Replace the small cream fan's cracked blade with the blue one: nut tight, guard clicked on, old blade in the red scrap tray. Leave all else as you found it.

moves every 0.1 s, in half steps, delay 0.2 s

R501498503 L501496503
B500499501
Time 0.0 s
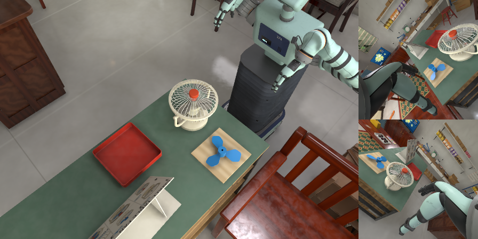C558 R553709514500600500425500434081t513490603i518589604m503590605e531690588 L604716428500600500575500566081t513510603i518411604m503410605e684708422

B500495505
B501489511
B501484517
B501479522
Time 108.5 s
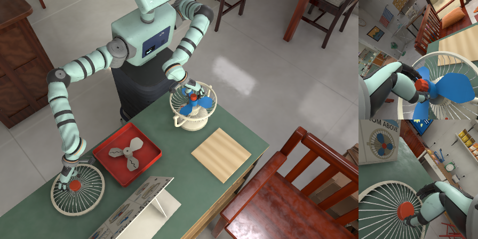C558 R388782345500600500445500416058t512504605i518574606m503575606e376718434 L517761443500600500400500503036t513485605i518437605m503437605e527696508

L502498505i500505500m500505500
L502498505500502500500t500495500i500505500m500505500
L501498504500504500500t500495500i500499500m501500500
Lt500496499i500503499m500501499
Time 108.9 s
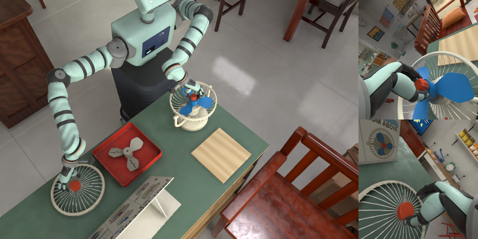C558 R388782345500600500445500416058t512504605i518574606m503575606e376718434 L517761443500600500400500503027t513480605i518441606m503441605e527696508

L499496504500510500500t500492498i500506499m500502499
L501498504500548500500t500488497i500509498m500505499e553514513
L501498504500588500500t500489497
L501498504499604502500i499508498
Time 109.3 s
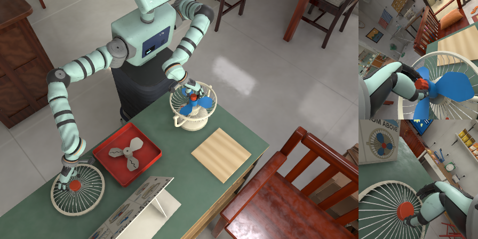C558 R387782345500600500445500416058t512504605i518574606m503575606e376718434 L517761443500600501401500513024t514478604i518441605m503441605e532697510

L500498506499608502500t500489497i499508498m501505498
L500498506499610502500t499489497
L501498504499610502500
L500498506499608502500
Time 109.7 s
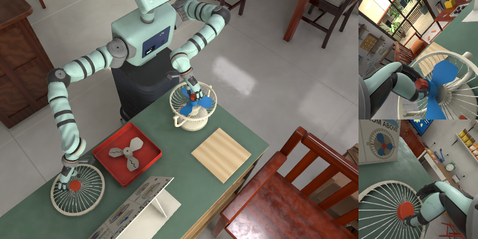C558 R388782345500600500445500416058t512504605i518574606m503575606e376718434 L517761443500600501439500579023t515477604i518442605m503442605e555709518

L500498506500608500500
L501498504500610500500
L502498505501610503500
L502498505501610503500
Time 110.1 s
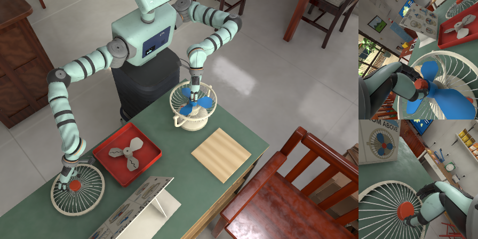C558 R388782345500600500445500416058t512504605i518574606m503575606e376718434 L517761443501600501518499598023t514477604i518442605m504442605e567726525

L503498503499610502500
L503496503501610503500
L501496503501600503500
L501498503499562502500
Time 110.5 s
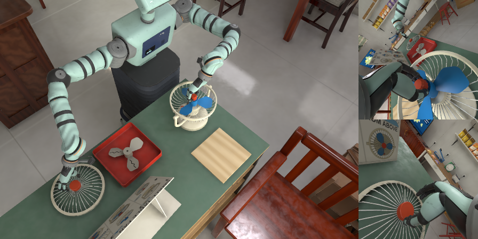C558 R388782345500600500445500416058t512504605i518574606m503575606e376718434 L517761444501600500585499552023t514477604i518442605m504442605e562736518

L501496504500522500500
hold
Lt498493499i500506499m500504500
Lt499495499i500504499m500503500
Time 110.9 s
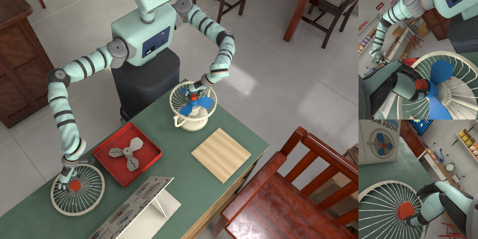C558 R388782345500600500445500416058t512504605i518574606m503575606e376718434 L517761444500600500599500517023t514478604i518442605m504442605e557736513

Lt500498500i500502500m500501500
L501498503500498500500t500500499i500499500m500500499
Lt500501500i500499500m500499499
L501498504500490500500t500501500i500498500m500498500
L499498504500452500500t500502500i500498500m500497500
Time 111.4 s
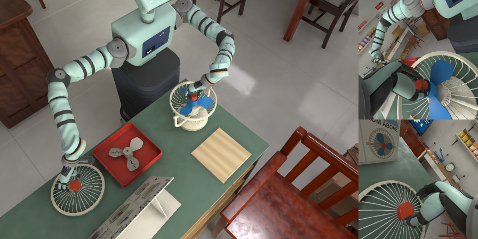C558 R388782345500600500445500416058t512504605i518574606m503575606e376718434 L517761444500600500598500518025t514479604i518441606m503441605e557736513

L499498504499412497500t500504500i500496500m500496500
L499496504498394499500
L496494505497390501500t500503500m500499500e531466539
L497494503497390501500t499502500
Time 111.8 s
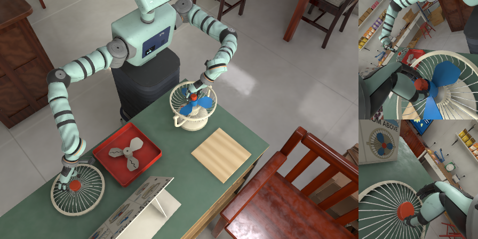C558 R388782345500600500445500416058t512504605i518574606m503575606e376718434 L518762444501600501574498568033t514482604i518437606m503437605e565734522

L497496501497390501500
L497498501498392499500
L497496501498392499500m500499500
L497494501498390499500t500501500
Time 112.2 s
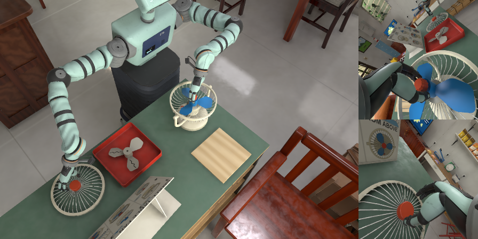C558 R387782345500600500445500416058t512504605i518574606m503575606e376718433 L517762444500600501499499600035t513484604i518436606m503437605e565719524

L499494502499390497500
L502496501501392498500
L502496501501392498500
L501494503501390498500
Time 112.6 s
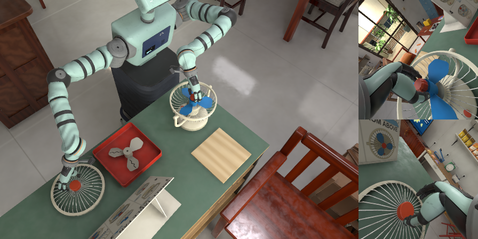C558 R388782345500600500445500416058t512504605i518574606m503575606e376717433 L517761443499600500433499574036t513485604i518436606m503436605e548703515

L499494504499398497500
L497494503499438497500
L499494504501478498500
hold
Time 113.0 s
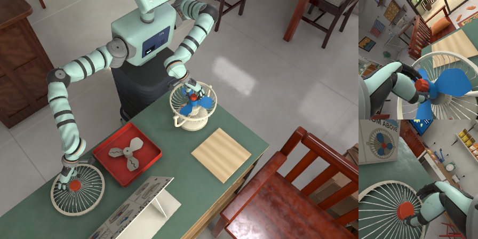C558 R387782345500600500445500416058t512504605i518574606m503575606e376717433 L517761443500600499400500504036t513485604i518436606m503436605e527696508

L501498504
Lt500497500i499504500m500503500
L499498504500502500500t500495500i499506500m500505500
Li500506500m500505500
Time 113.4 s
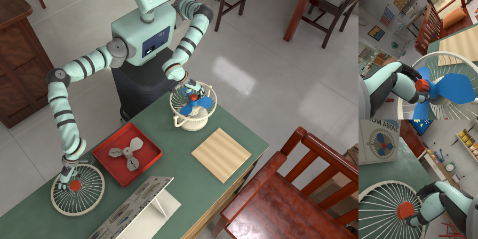C558 R388782345500600500445500416058t512504605i518574606m503575606e376717433 L517761443500600500400500502036t513485604i518436606m503436605e526696508

L501498504500502500500t500496500i500506500m500505500
Lt500496500i500502500m500505500
L499496504500502500500t500501500m500505500
L499496504500510500500t500499500i500504499m500500499
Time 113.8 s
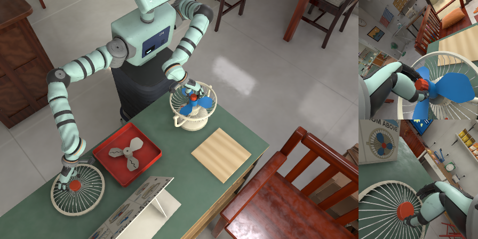C558 R388782345500600500445500416058t512504605i518574606m503575606e376717433 L517761443500600500400500504026t513481605i518442606m503443605e527696508

L499498504500548500500t500494498i500507498m500501499
L498498506500588500500t500489498i500509498m500502499e596526528
L498498506499606502500m500503499
L498498506501608503500i499510498m500504499
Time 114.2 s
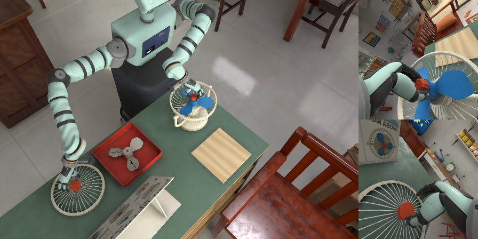C558 R387782345500600500445500416058t512504605i518574606m503575606e376718433 L517761443501600500408501539024t514480604i518443606m503443605e538698512

L500498506501608503500t500490497i499511497
L498498506499610502500t500489497m501505499
L500498506499610502500
L500498506500610500500
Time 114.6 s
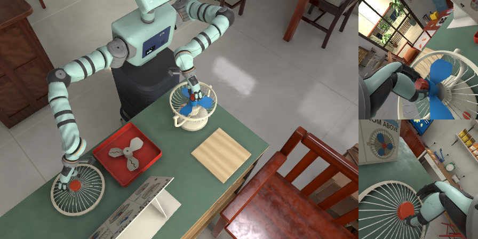C558 R388782345500600500445500416058t512504605i518574606m503575606e376718434 L517761443500600501457499590024t514479604i518443606m503443605e560713521

L500498506499608502500m500505498
L502498507501608503500
L502498505501610503500
L502498505501610503500
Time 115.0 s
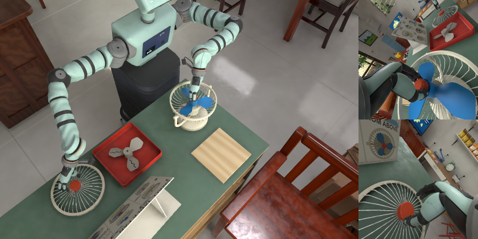C558 R388782345500600500445500416058t512504605i518574606m503575606e376718434 L517761444501600500538499593023t513479604i518443606m503443605e567729525

L502498505501608503500
L501496504502602501500
L501496504500564500500
hold
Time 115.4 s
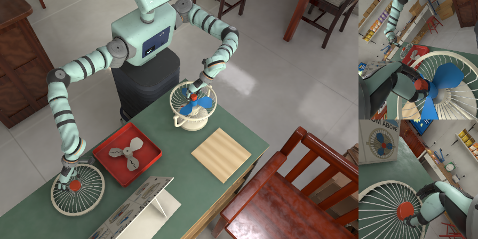C558 R387782345500600500445500416058t512504605i518574606m503575606e376718434 L517761444500600500594500535023t513479604i518443606m503443605e559736515

L501496504500502500500
hold
hold
Lt500492498i500508498m500503499
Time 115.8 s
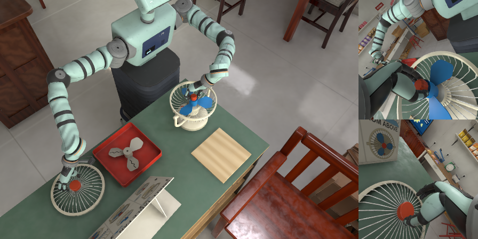C558 R388782345500600500445500416058t512504605i518574606m503575606e376718434 L517761444499600500599500516023t513479604i518444606m503443605e557736513

L501496504501498498500t500497500i500503500m500501500
L501496504501496498500t500501500i500499500m500499500
L501496504498488499500t500501500i500499500m500499500
L501498504498452499500t500502500i500498500m500498500
L501498504500412500500t500502500i500498500m500498500
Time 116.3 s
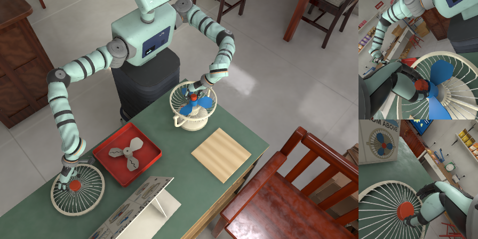C558 R388782345500600500445500416058t512504605i518574606m503575606e376718434 L517761444501600500598499519026t513481604i518442606m503442605e558736514

L499498504500394500500t500504500i500494500m500495500
L499496504497392501500i499494499m500495500
L497496501497390501500i499496499m500497500
L496496501497390501500i500499500m500499500e494434506
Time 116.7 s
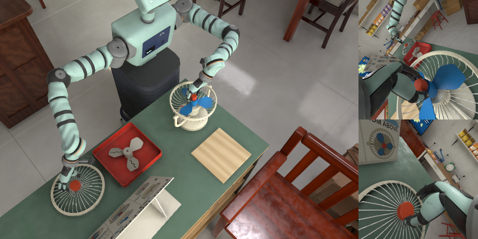C558 R388782345500600500445500416058t512504605i518574606m503575606e376718434 L517762444501600501566498575033t513483604i518438606m503438605e567730524

L497496501498392499500i500501500m500501500
L497496501498390499500
L499496502498390499500
L500496500498390499500
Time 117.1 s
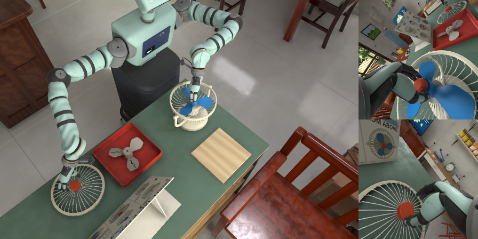C558 R388782345500600500445500416058t512504605i518574606m503575606e376718433 L517762444500600501479499598036t513485604i518436605m503436605e562714523

L500496500499390497500
L501494503501390496500
L501494503501390496500
L501494503499398497500
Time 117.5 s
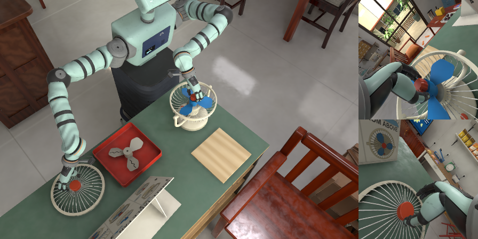C558 R388782345500600500445500416058t512504605i518574606m503575606e376718433 L517762443499600500419499558036t513485604i517436605m503437605e541699513

L499494504499438497500
L499494504501480498500
hold
L501498504500500500500
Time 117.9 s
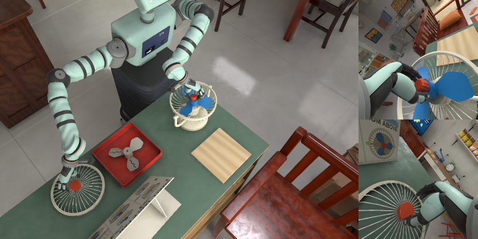C558 R387782345500600500445500416058t512504605i518574606m503575606e376718433 L517761443500600500400500503036t513485604i517436605m503437605e526696508

Lt500497500i500503500m500503500
Lt500495500i500505500m500505500
L499498502500502500500i500505500m500505500
Lt500496500i500505500m500505500
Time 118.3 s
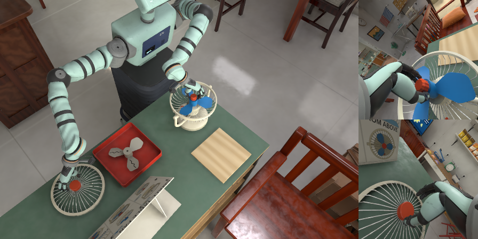C558 R388782345500600500445500416058t512504605i518574606m503575606e376718434 L517761443500600500400500503033t513484604i517438605m503438605e526696508

L501496504500502500500t500496500i500505500m500505500
Lt500499500i500501500m500501500
L499498504500510500500t500495499i500503499m501501499
L499498504500548500500t501490497i500506498m501502498
